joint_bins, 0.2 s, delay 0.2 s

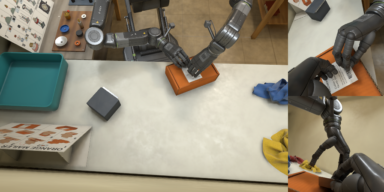R joints 80 28 -98 115 -30 -61 118, 541 67 862, 62 57 -55, 63 6 77, 0, tips 16 46 123, 20 55 125, 4 57 124, -13 51 120, -27 53 109. L joints 100 27 -79 71 -79 83 149, 581 110 877, -13 23 -96, -23 94 25, 70, tips 15 -5 125, 21 -89 125, 4 -89 126, -12 -90 121, -27 -92 108. Torso joints 169. Base. Camera 1016 -222 1709, -38 4 -93, 21 98 -4

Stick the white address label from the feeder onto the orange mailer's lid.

128 128 128 128 128 128 128 0 128 128 128 128 128 128 128 128 128 128 128 128 128 128 128 126 128 127 128 127 126 127 184 128 128 128 128 128 128 128 128 128 128 128 128 128 128 128 128 128 128 128
